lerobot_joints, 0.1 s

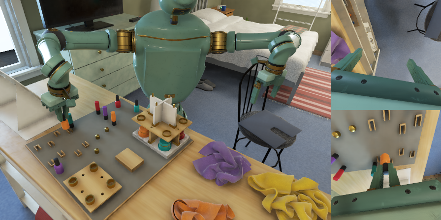R joints 127 64 -111 90 -130 124 -69, 515 -452 127, -13 -17 -98, 77 -64 1, 13. L joints 132 66 -104 110 145 -120 106, 477 344 174, 0 0 -100, -38 92 0, 110. Torso joints 201. Camera 1190 -162 634, -81 11 -58, 10 99 5
{"right_j1.pos": 127.0, "right_j2.pos": 63.8, "right_j3.pos": -110.7, "right_j4.pos": 89.9, "right_j5.pos": -129.6, "right_j6.pos": 124.3, "right_j7.pos": -69.5, "right_grip.pos": 12, "left_j1.pos": 132.4, "left_j2.pos": 66.5, "left_j3.pos": -104.3, "left_j4.pos": 109.7, "left_j5.pos": 144.7, "left_j6.pos": -119.7, "left_j7.pos": 106.0, "left_grip.pos": 100, "t1.pos": 200.8}

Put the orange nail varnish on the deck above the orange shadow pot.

{"right_j1.pos": 126.9, "right_j2.pos": 59.7, "right_j3.pos": -108.0, "right_j4.pos": 94.5, "right_j5.pos": -127.9, "right_j6.pos": 127.1, "right_j7.pos": -62.3, "right_grip.pos": 0, "left_j1.pos": 132.4, "left_j2.pos": 66.5, "left_j3.pos": -104.2, "left_j4.pos": 109.7, "left_j5.pos": 144.7, "left_j6.pos": -119.7, "left_j7.pos": 106.0, "left_grip.pos": 100, "t1.pos": 200.8}
